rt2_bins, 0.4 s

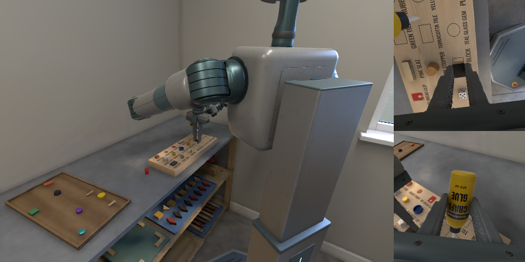R 671 -1 161, 21 84 -49, 88 -38 -27, 42. L 542 27 91, 0 0 -100, -84 -54 0, 21. Base. Camera -415 515 614, 82 -41 -40, -44 -90 2

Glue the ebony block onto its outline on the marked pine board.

0 128 128 128 128 128 128 179 129 126 128 128 128 126 223 128 128 128
